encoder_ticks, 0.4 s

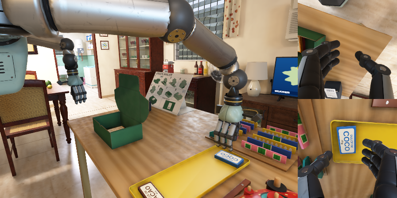R joints 89 38 -127 41 -63 27 -73, 630 -506 85, 0 0 -100, -99 14 0, 65, tips 0 -42 144, 23 40 146, 0 40 146, -23 40 146. L joints 105 61 -115 120 -71 3 57, 446 286 169, 1 -9 -100, 1 100 -9, 34, tips 0 26 145, 23 -25 147, 0 -25 147, -23 -25 147. Torso joints 775. Base. Camera -7 -674 411, 72 64 -25, 66 -75 -4
3064,2477,605,2510,1327,2353,1221,65,0,-42,144,23,40,146,0,40,146,-23,40,146,3243,2738,739,3408,1236,2080,2697,34,0,26,145,23,-25,147,0,-25,147,-23,-25,147,775,0,0,2048

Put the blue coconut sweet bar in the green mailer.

2980,2442,608,2435,1386,2369,1245,65,0,-43,145,23,41,146,0,41,146,-23,41,146,3243,2739,739,3409,1236,2080,2697,33,0,26,145,23,-25,147,0,-24,147,-23,-24,147,775,0,0,2048
